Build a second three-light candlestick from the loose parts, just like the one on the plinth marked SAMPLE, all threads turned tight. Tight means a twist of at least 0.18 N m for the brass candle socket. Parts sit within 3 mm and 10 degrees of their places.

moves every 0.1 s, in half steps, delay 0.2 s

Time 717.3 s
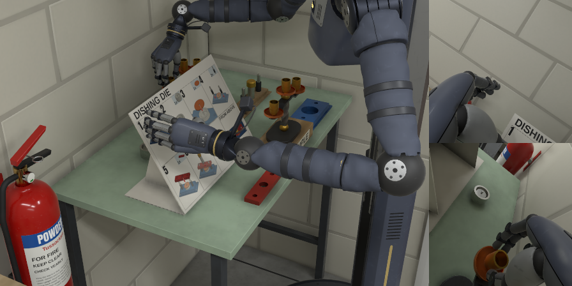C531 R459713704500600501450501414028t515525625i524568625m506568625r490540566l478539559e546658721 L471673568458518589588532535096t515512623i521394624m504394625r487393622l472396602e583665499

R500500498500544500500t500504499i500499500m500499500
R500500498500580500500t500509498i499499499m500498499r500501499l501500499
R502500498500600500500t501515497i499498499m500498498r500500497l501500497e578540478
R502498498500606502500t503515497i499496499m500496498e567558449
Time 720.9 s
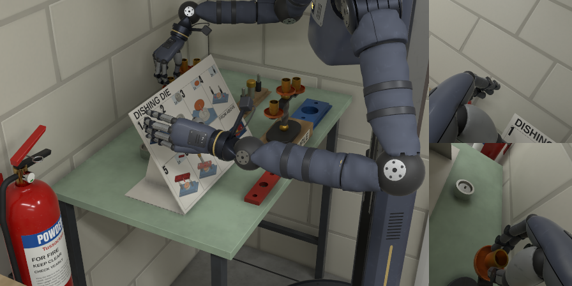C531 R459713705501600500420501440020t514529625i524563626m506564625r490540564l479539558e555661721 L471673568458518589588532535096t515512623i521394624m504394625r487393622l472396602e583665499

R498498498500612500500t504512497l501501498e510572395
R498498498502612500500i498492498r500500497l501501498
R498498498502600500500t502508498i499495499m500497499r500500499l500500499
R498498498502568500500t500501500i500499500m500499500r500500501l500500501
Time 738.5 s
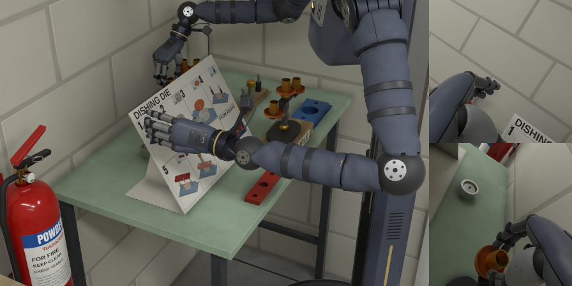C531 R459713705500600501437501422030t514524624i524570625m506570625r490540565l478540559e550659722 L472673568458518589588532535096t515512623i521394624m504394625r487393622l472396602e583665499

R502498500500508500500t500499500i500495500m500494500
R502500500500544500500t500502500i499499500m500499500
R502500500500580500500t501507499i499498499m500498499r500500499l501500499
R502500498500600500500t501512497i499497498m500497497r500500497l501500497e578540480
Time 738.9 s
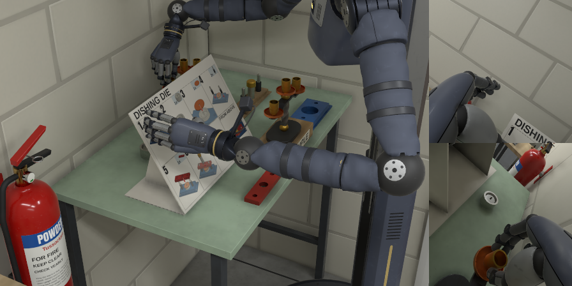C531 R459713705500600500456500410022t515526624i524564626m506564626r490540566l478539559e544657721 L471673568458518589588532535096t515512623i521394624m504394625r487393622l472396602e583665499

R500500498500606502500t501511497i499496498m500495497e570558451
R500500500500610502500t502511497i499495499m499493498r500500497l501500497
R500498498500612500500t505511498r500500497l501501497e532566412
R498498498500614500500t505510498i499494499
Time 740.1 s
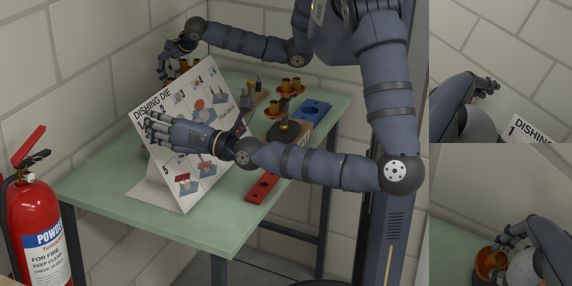C531 R459713704499600500424500565023t512527624i524565626m506566626r491540561l479540555e557682685 L471673568458518589588532535096t515512623i521394624m504394625r487393622l472396602e583665499

Rt502500500i500501500m500500499r500500502l500500502
R500502498500492500500t502498500i500503500m500501500r499501503l500499502
R500502500500480500500t502498500m500501500r499501503l500499502
R500500502500454500500r500500502l500500502
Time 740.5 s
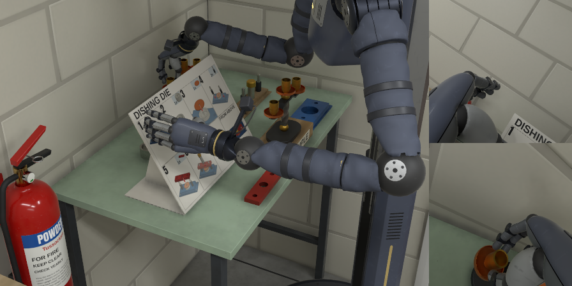C531 R459713704499600500424500565029t513525624i524568626m506570626r491540562l479540556e557682685 L471673568458518589588532535096t515512623i521394624m504394625r487393622l472396602e583665499

R500500502500426500500r500500502l500500502
R500500502500408500500
R500500502500404500500
R500498500498404500500e493436597
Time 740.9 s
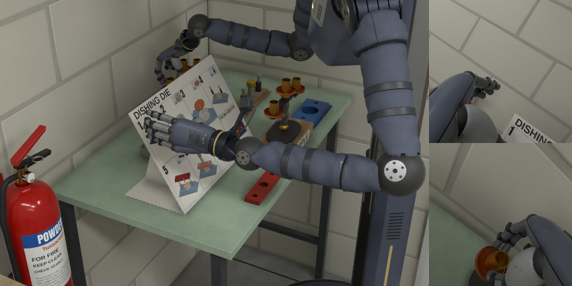C531 R459713704500600500407500536033t514523624i524571626m506571626r490540565l478539559e561678696 L472673568458518589588532535096t515512623i521394624m504394625r487393622l472396602e583665499

R500498500498404500500t501502500i500498500m500498500
R500498500498404500500t501504499i500497499m500497499e459448556
R500498500498404500500t500501500i500498500m500498500
R498496500498432502500t500504499i500497499m500497499
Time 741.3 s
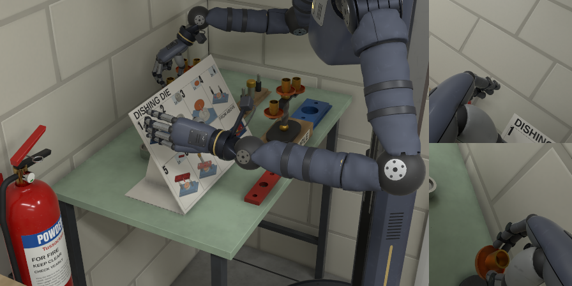C531 R459713704500600501406501466032t515523624i524570626m506570626r490540566l478539559e560666717 L472672568458518589588532535096t515512623i521394624m504394625r487393622l472396602e583665499

R498496500498470502500t501511498i499494499m500494498r500500497l501501498
Rt500499500i500500501m500499500r500499500l501500500
Rt500506499i500498500m500498500r500500499l500500499
Rt501515496i499494498m500494498r500501498l500500498
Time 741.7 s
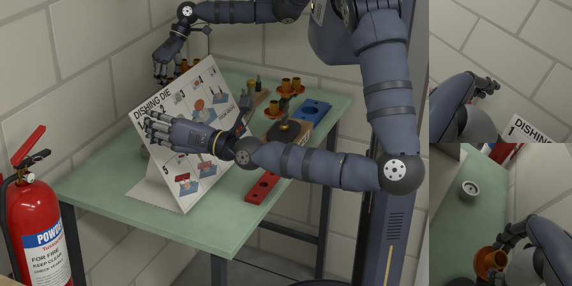C531 R459713705500600501432500426024t515527624i523566625m506566624r490540565l479539559e552660721 L471673568458519589588532535096t515512623i521394624m504394625r487393622l472396602e583665499

Rt503528490i498487495m500488495r500500497
Rt503529488i498487495m500487494r500500497l501501497
Rt503530488i499487496m499486494r500500497
R498504498l501501498
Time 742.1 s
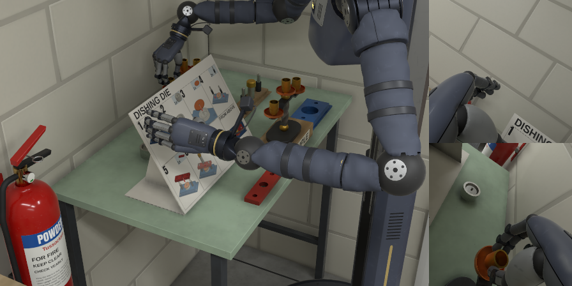C531 R459713705500600500432500426019t515529623i523564624m506564624r490541563l479539557e552660721 L472673568458518589588532535096t515512623i521394624m504394625r487393622l472396602e583665499

R498512498r500500497l500500498
R498514498500530500500i498487496m500488495l500500498
R498514496500574498500r500501497l500500498e549544465
R500512498500600498500e558564436
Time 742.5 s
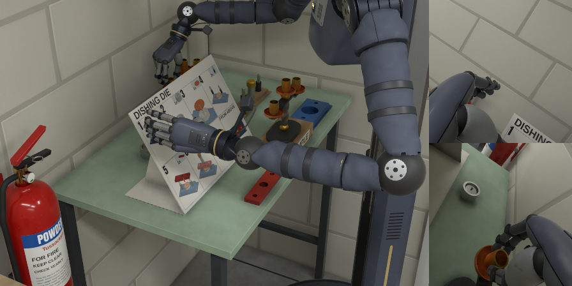C531 R459713705499600500432500426018t516530623i524563624m505563624r490541560l479540554e551660721 L472672568458518589588532535096t515512623i521394624m504394625r487393622l472396602e583665499

R500512498500608500500e546566417
R498510500500602500500t510529488m500486494r499501499l500501499e525560409
R498510502500590500500
R498510504500566500500t509515496i499496498m500492497r500500499
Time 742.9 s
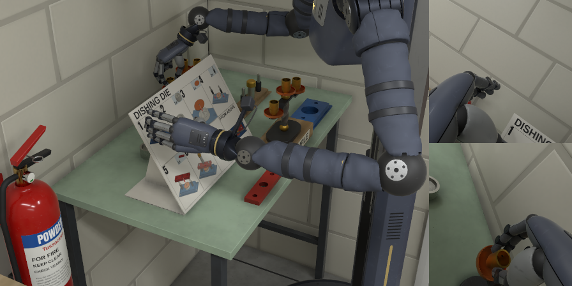C531 R459714704500600500402500481016t508531622i524560624m505564624r490541557l479540552e561671710 L472672568458518589588532535096t515512623i521394624m504394625r487393622l472396602e583665499

R501508506500534498500t502499500i500501500m500499500r501499500l500499501
R500508504t503497501i500501500m500501500 L498500504
R500506500t503496501i500502500m500503500
R500504498502500500500t502496500i499503500m500504500 L500500500
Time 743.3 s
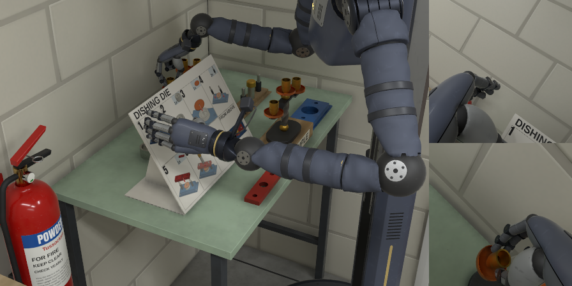C531 R459714704499600499404499527016t504531622i525562624m506564624r490541557l478541552e562678696 L472673567458518589588532535096t515512623i521394624m504394625r487393622l472396602e583665499

Rt504495500i499505500m500505500r500500502l501500502
Rt506495501i499505501m500503501r500499504l501498503
Rt506497502i500504501m500502501l501499505
R500496502t504499502i500503501r499500506
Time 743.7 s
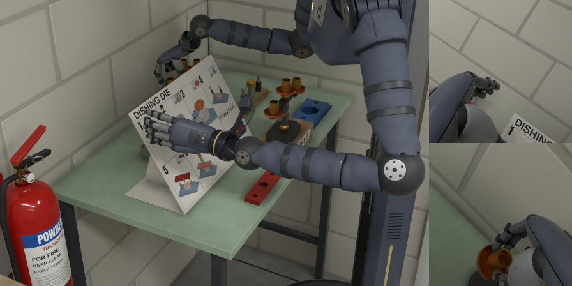C531 R459715704500600500404500528026t507526622i524565624m506568624r491541557l478540553e562678696 L471673568458518589588532535096t515512623i521394624m504394625r487393622l472396602e583665499

R500492502t503500501r499500504l500500503
R500490500m501501500r499501503
Rr500500502l500500502
hold
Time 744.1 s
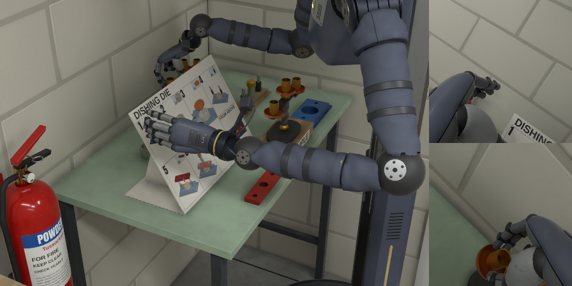C531 R459714704500600500404500528032t514523624i524570625m506570625r490540564l479539558e562678696 L472673568458518589588532535096t515512623i521394624m504394625r487393622l472396602e583665499

hold
R500498502500488500500
R500496502500472500500
R500496502500446500500
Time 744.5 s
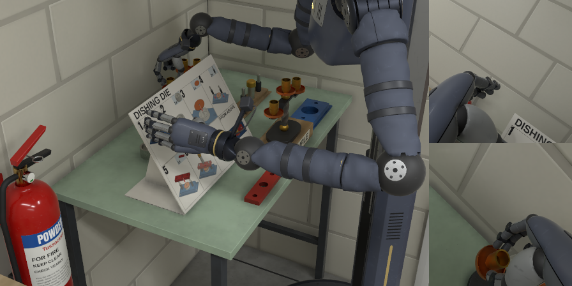C531 R459713704500600500404500528032t515523624i524570625m507571625r490540566l479539560e562678696 L472673568458518589588532535096t515512623i521394624m504394625r487393622l472396602e583665499

R500498500500424500500
R500500502500412500500e484446582
R500500502498410500500t500503500i500498500m500497500
R498498500498410500500t501507499i500497500l500500499
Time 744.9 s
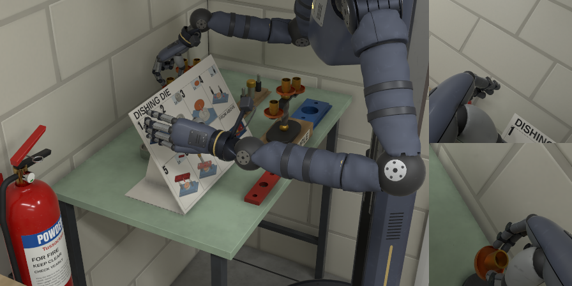C531 R459713704500600501400500491033t515523624i524570625m507571625r490540566l479539560e562672708 L472673568458518589588532535096t515512623i521394624m504394625r487393622l472396602e583665499

R498498500498416500500t500502500i500498500l501500500e444466528
R498498500498446500500t501508498i500496499m499497499l500500499
R500498498t500499500i500500501m500499500l500500501
Ri500501500
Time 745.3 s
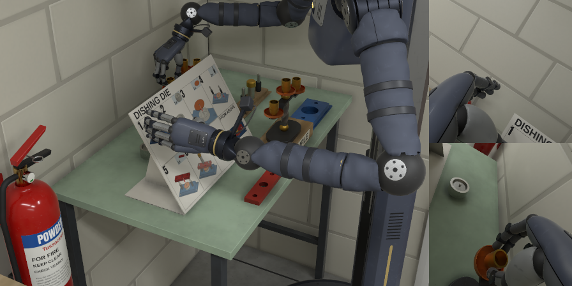C531 R459713705500600501426500432026t515527624i524568625m507568625r490540566l479539559e553662719 L472673568458518589588532535096t515512623i521394624m504394625r487393622l472396602e583665499

Rt500497501i500498501m500497501
R500498500500500500500t500499500i500494499m500496500
Ri500494500m500495500
Ri500494500m500495500
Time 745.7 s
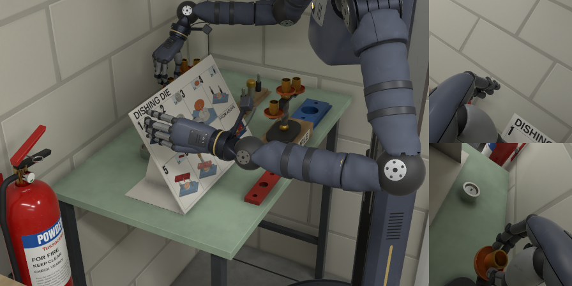C531 R459713705500600500432500426026t515526624i524567626m506567625r490540566l478539560e551661719 L472673568458518589588532535096t515512623i521394624m504394625r487393622l472396602e583665499

Rt500503500i500499500m500499500l501500499
Rt501513497i499495497m500495497r500500498l501500498
Rt502522494i498490496m499491495r500500497l501500497
Rt502526491i498487495m499488494r500500497
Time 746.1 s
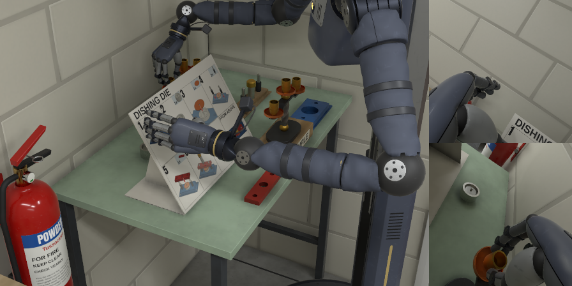C531 R459712704500600500433500426022t515525624i524562626m506563626r490540566l479539560e551661720 L471673568458518589588532535096t515512623i521394624m504394625r487393622l472396602e584665499

R500502500t502521493i498488496m499489495r500500497l501500497
R500508500t502521493i498488496r500500497
R500514500500506500500r500500497l501500498
R500514500500544500500t503524491i497486495m500488495r500500497l500500498
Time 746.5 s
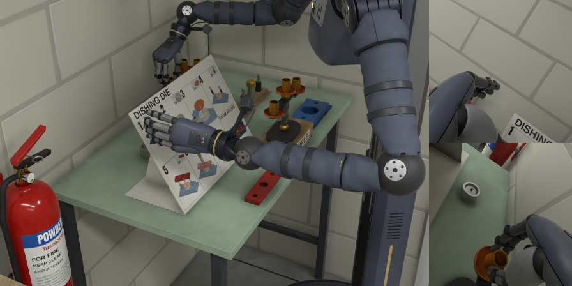C531 R459713705500600500432500426018t515529624i524562625m506562625r490540562l479539557e551661719 L472673568458518589588532535096t515512623i521394624m504394625r487393622l472396602e583665499

R500514500500584498500t504529489i497484494m500486494l500500498e556532476
R502514500500604498500t506531488m499485494r500501497l500500498e558548452
R500512502500608500500t510531488i497486495m499483493l500501498e543560425
R500512502500600500500t515530488
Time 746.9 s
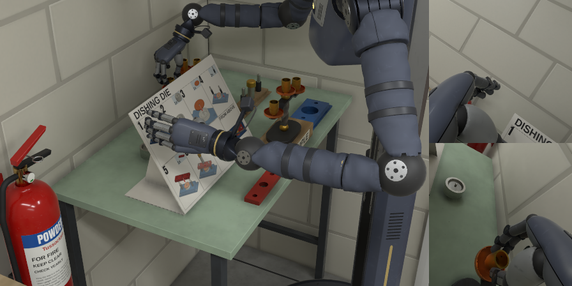C531 R459713704500600500413500450017t510529623i524560624m507563624r490540559l479539554e557665717 L472673568458518589588532535096t515512623i521394624m504394625r487393622l472396602e583665499

R500510500500584500500t514525492i496488496m500486494
R502508502500554500500t507511498i498495499m499493498
R502506498500524498500t500499500i500500499m499501500r500500501l500499501
Rt501497500i501501499m499503500
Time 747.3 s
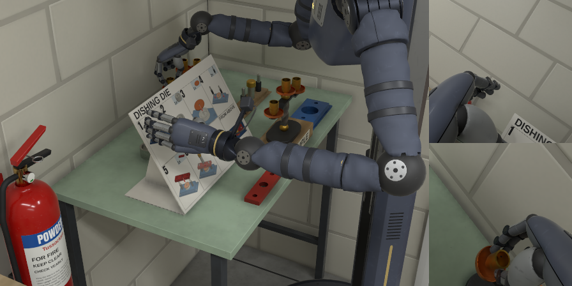C531 R459714705499600500402499518014t505531622i525560625m507561625r491541557l479540552e562676701 L472673568458518589588532535096t515512623i521394624m504394625r487393622l472396602e583665499

Rt501496500i500502499m499504500
R502504500t501496500i500503500m500504500
Rt505494501i500508500m500506500r500500502l501500502
Rt507495502i499508501m501505500r500498503l500500503
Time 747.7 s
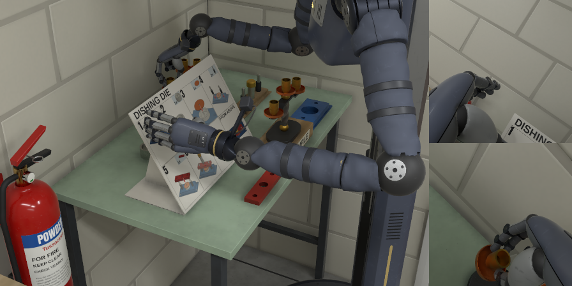C531 R459714705500600500404500528020t505529622i526563624m505564625r491541558l478539553e562678698 L471673568458518589588532535096t515512623i521394624m504394625r487393622l472396602e583665499

Rt507497502i499505501r500500505l500499503
Rt505499501l500500502
Rt503500500i499500500r500500503l501500502
R500496500t502500500
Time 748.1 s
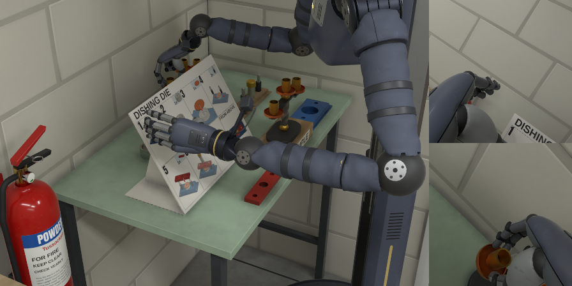C531 R459715705500600500404500528033t511523624i525571625m506570625r491539561l478539556e562678698 L472673568458518589588532535096t515512623i521394624m504394625r487393622l472396602e583665499

R500490498r499500502l500500502
R500490500
Rt501500500
Rr500500501l500500501
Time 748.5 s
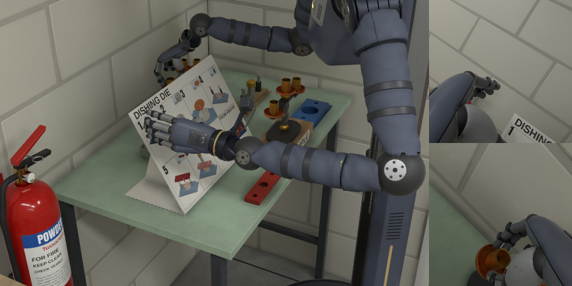C531 R459714704500600500404500528033t514523624i524571625m506571625r490539564l479539558e562677698 L472673568458518589588532535096t515512623i521394624m504394625r487393622l472396602e583665499

hold
hold
R500498498500490500500
R500496498500478500500
R500498500500452500500
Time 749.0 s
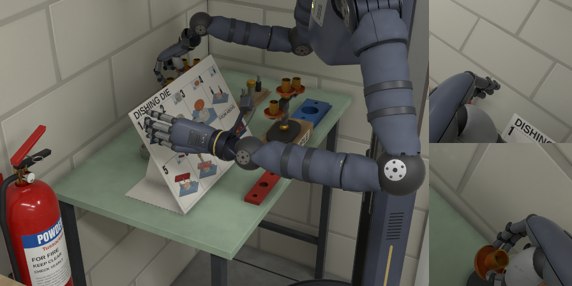C531 R459713705500600500404500528033t515523624i524571625m506571625r490540566l478539559e562677698 L472673568458518589588532535096t515512623i521394624m504394625r487393622l472396602e583665499

R500500500500426500500
R500498502500414500500
R500498502498410500500t500502500i500498500m500498500e473446569
R498498502498408500500t500505500
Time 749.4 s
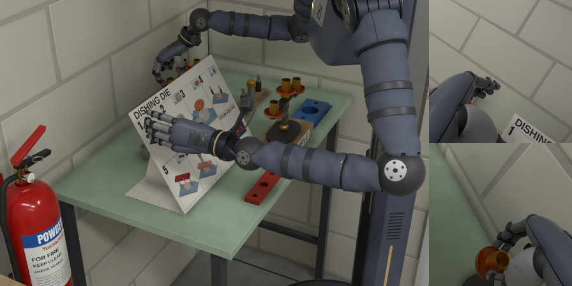C531 R459713704501600501401501486033t515523624i524571625m506571625r490540566l478539559e562671709 L472673568458518589588532535096t515512623i521394624m504394625r487393622l472396602e583665499

R498498500498412502500t500501500i500499500m500499500
R498498500498440502500t500506499i500497499m500497499
R500498498498474500500t501516496i499491498m500492498r500501498l501501498
Rt500502500i500499500m500499500r500501500l501500500
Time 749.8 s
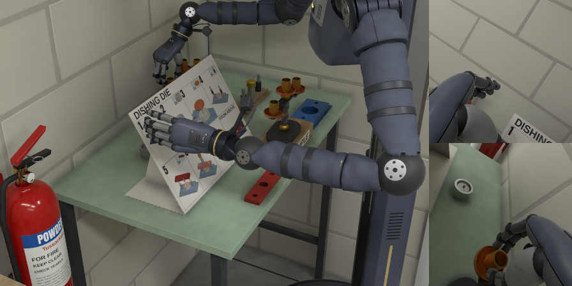C531 R459713705500600501429500430028t515525624i524569625m506569625r490540566l478539559e554661721 L471673568458518589588532535096t515512623i521394624m504394625r487393622l472396602e584665499

Rt501508498i500498500m500498500r500500498l500501499
Rt502518494i499493498m500494497r500500497l500500498
R498500498t504530488i498487496m499487495
R498506498r500500497l501501498
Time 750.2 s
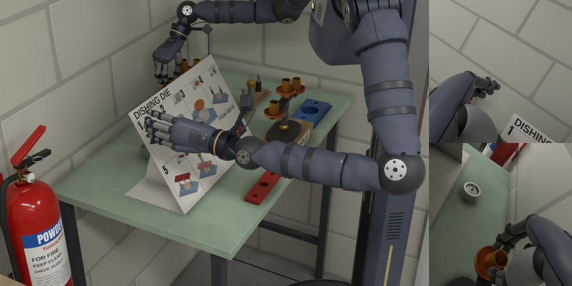C531 R459713705500600500433500426021t515529624i524565625m506565624r490540564l479539558e551660721 L472672568458518589588532535096t515512623i521394624m504394625r487393622l472396602e583665499

R498512496500504500500t504530488i498486496m499487495r500500497l501501498
R498514496500536500500l501501498
R498514498500574500500r500500497l500500498e552530479
R500512498500596498500i498488496l500500498e558544460
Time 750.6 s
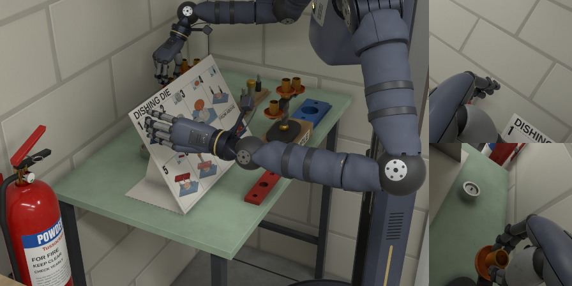C531 R459713705500600500430500429018t514530623i523563624m505563623r490540561l479540555e551660721 L472672568458518589588532535096t515512623i521394624m504394625r487393622l472396602e583665499

R498512500500604498500e546556437
R498512502500600500500t514530488i498490496m500486494r500501498l500501498
R500510500500590500500
R500508500502568500500t510516496i499494498m500493498r500500499
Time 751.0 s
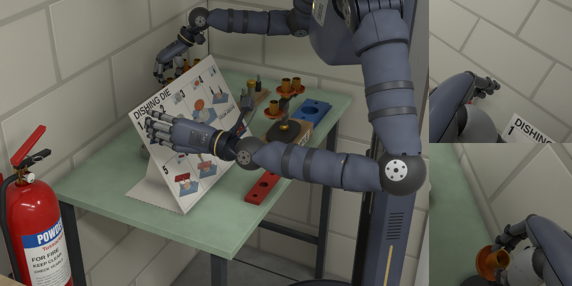C531 R459714704500600500401500489015t505532622i524562624m505564624r490540558l479540553e561668713 L472673568458518589588532535096t515512623i521394624m504394625r487393622l472396602e584665499

R500506498500536500500t500501500i499498500m500499500r500499501l500499501
Rt500497500i499500500m500502500
Rt501496500i499502500m500503500
Rt501495500i500503500m500504500
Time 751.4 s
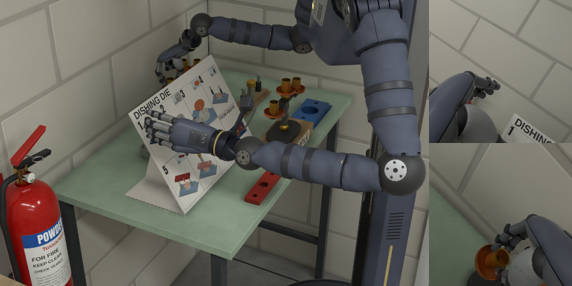C531 R459714705499600500404499528016t504532622i524564625m505563624r490540558l478541552e562677700 L472673568458518589588532535096t515512623i521394624m504394625r487393622l472396602e583665499

Rt503493501i500505500m500506501r500500502l501500502
Rt506494502i500505500m501504501r500500503l500500503
Rt508496502r500499503l500500503
R500496500r500500502l500500503
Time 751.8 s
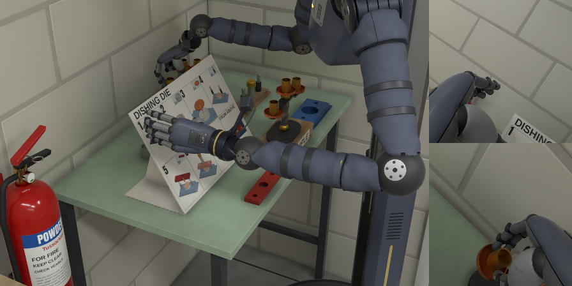C531 R459715704500600500404500528028t506526622i524568625m505569624r490540559l479540554e562677699 L472673568458518589588532535096t515512623i521394624m504394625r487393622l472396602e583665499

R498492500t504500501i500501501r500500502
R498490500m500501500r500500502l500500502
R500494500t502500500r500500502
Rr500500502l500500501
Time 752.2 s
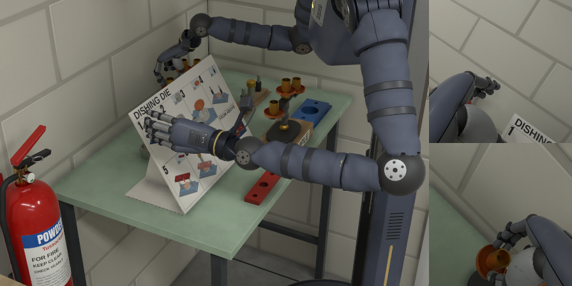C531 R459714704500600500404500528032t513523624i524571625m506570625r490540562l478540557e562677699 L472673568458518589588532535096t515512623i521394624m504394625r487393622l472396602e584665499

Rr500500502
Rr500501502l501499502
R500498500500494500500
R500496500500484500500
R500496502500464500500
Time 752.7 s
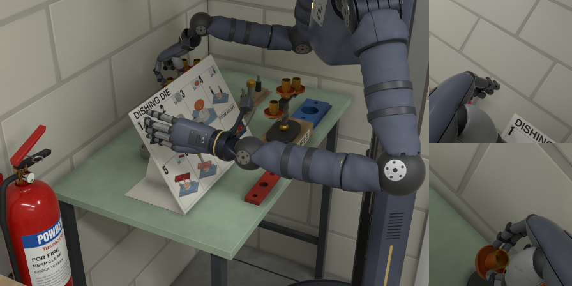C531 R459713704500600500404500528033t515523624i524571626m506571625r490540565l478540559e562677700 L472673568458518589588532535096t515512623i521394624m504394625r487393622l472396602e583665499

R500498502500436500500
R500500502500418500500
R500500502500410500500e477444573
R498498502500410500500t500501500i500498500
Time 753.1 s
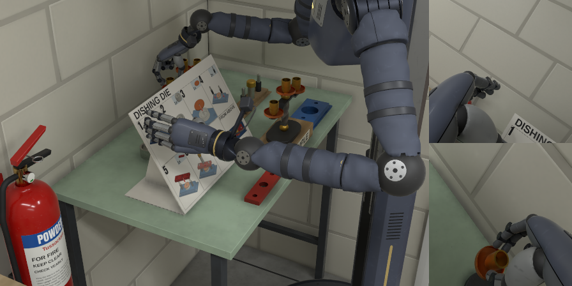C531 R459713704500600500400500501033t515523624i524571626m506571625r490540566l479539560e562672709 L472673568458518589588532535096t515512623i521394624m504394625r487393622l472396602e583665499

R498498500498410500500t501511498i499493499m500495499r500500499l500500498
R500498500498426500500t500502500i500498500m501500500r499500500l500500499
R500498500498460502500t501512498i499494499m500494499r500500498l500500498
Rt501519494i499491497m500491497r500500497l500500497
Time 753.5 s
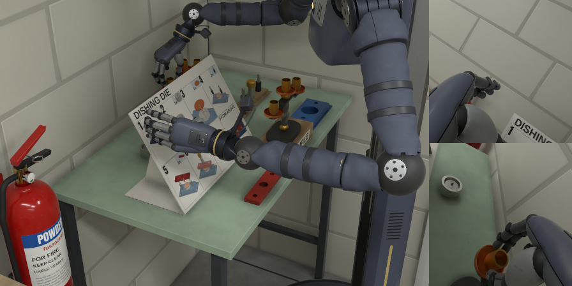C531 R459713705500600501421501439029t515525624i524569625m506570625r490540566l479539560e555661721 L472673568458518589588532535096t515512623i521394624m504394625r487393622l472396602e583665499

Rt501518494m499492497l501500497
Rt503525490i499488496m500491496r500500497
Rt503526490i498487496m500489496r500500497l501501498
R498500496t503528489i498485495m500487496l500501498
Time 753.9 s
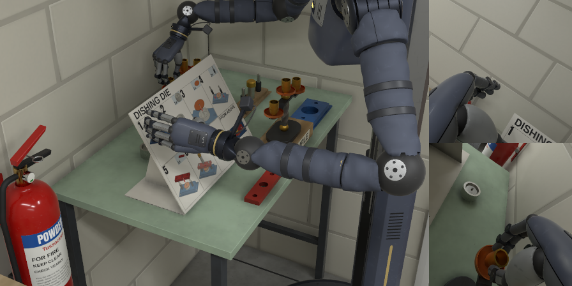C531 R459713705499600500433500426019t515531623i523565625m506565624r490540563l479539556e552659722 L472673568458518589588532535096t515512623i521394624m504394625r487393622l472396602e583665499

R498508496t503529488i498484495r500500497l500500498
R498512498500520498500i498485495l500500498
R500512496500562498500r500501497l500501498e541534472
R500512498500594498500l500501498e559560446
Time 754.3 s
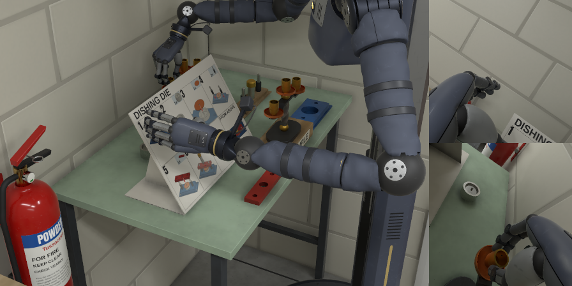C531 R459713705499600500433499426018t515530623i523563624m506564624r490540560l479540554e551659722 L472672568458518589588532535096t515512623i521394624m504394625r487393622l472396602e583665499

R500512500500608500500t508530488i498488496m499488495e551566427
R498512502500606500500t513530488m499486494r499501499l500501499e532564414
R496510504500594500500t516530488m498484493e513558408
R499508506500576498500t510520494i499494498m499488496
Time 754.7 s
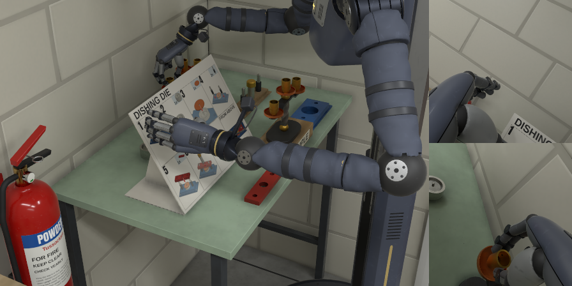C531 R459713704500600500403500475017t506531622i523560624m507566625r491541557l479541552e561669713 L472672568458518589588532535096t515512623i521394624m504394625r487393622l472396602e584665499

R501506512502544498500t496503499i500501500m500497499r501500500l500499500
R505506512t490487503i501506502m501503501
Rt490484503i501506501m501508502 L503498506
Rt490487502i501506501m501508501
